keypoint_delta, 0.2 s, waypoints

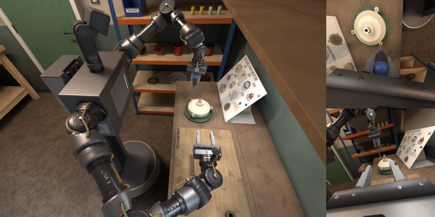R 169 617 409, 9 1 100, 100 0 -9, 50. L 180 610 808, 0 100 0, -90 0 43, 29. Base. Camera 1628, -3 73 68, 100 4 0

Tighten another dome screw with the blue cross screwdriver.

R500500500 L500496500527500490473500510 B500500500
